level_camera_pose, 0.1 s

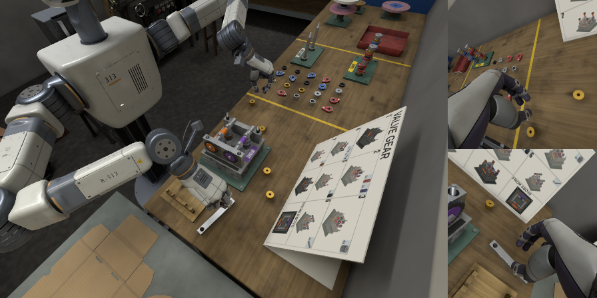R -58 557 246, 0 100 0, 87 0 -49, 28, tips 15 25 124, 24 68 125, 6 68 125, -10 40 66, -21 39 60. L 109 521 662, 0 100 0, -100 0 -1, 12, tips 15 -33 125, 24 -60 126, 7 -60 125, -10 -41 66, -21 -39 60. Camera 657, -5 80 60, 100 6 0
R486639312500600500587500451028t500500500i500500500m500500500r500500500l500500500 L527630415500600500400500499012t500500500i500500500m500500500r500500500l500500500

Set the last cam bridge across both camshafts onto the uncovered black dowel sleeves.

R485645309500600500578500437028r500500499 L527630415500600500400500499013
